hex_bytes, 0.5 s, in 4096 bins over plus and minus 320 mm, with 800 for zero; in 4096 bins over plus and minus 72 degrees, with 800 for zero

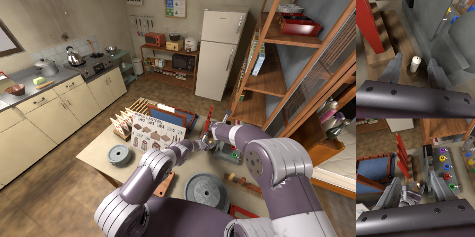R 236 563 497, 28 64 72, 93 1 -36, 62. L 247 853 575, 63 58 52, 63 0 -77, 54. Base. Camera 1671, 0 71 70, 100 0 0

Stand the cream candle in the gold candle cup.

80080080080080080057B8067FF8327F47FF808C91800800800
